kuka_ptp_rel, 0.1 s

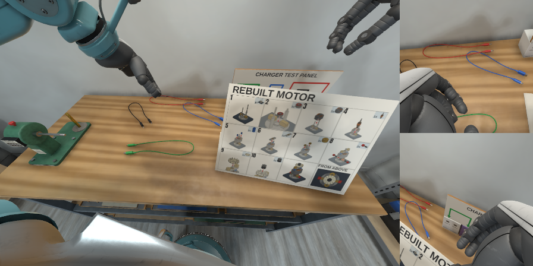R joints 105 35 -44 84 88 -103 45, 522 -160 382, -23 35 -91, 96 25 -15, 23, tips 15 28 125, 21 66 125, 4 66 125. L joints 125 66 -85 129 99 -87 113, 412 201 266, -7 -58 -81, -76 -50 42, 11, tips 18 -29 106, 18 -65 108, 6 -43 74. Torso joints 263. Base. Head 16 49. Camera 161 22 464, 63 18 -76, 28 -96 0

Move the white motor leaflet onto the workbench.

R: PTP_REL {A1 2.03, A2 -1.15, A3 -4.51, A4 -2.47, A5 -0.66, A6 -0.26, A7 -1.38}
R: GRIP(22.3)
L: PTP_REL {A1 -0.16, A2 0.02, A3 -0.11, A4 0.07, A5 -0.16, A6 0.13, A7 0.02}
L: GRIP(10.9)
SET_torso({t1 1.0})
